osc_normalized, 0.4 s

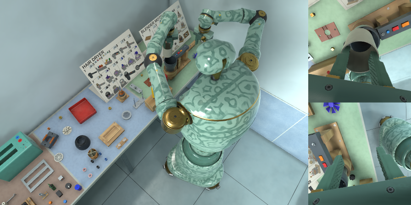R 399 -283 1046, 0 0 -100, -99 -14 0, 58. L 523 -114 1049, 1 1 -100, -50 -87 -1, 33. Base. Camera -204 537 2029, 41 -29 -86, -63 -78 -4

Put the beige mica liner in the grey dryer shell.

[0.000, 0.000, 0.000, 0.000, 0.000, 0.000, -0.05, 0.000, 0.000, 0.000, 0.000, 0.000, 0.000, 0.36, -0.086, -0.018, 0.002]
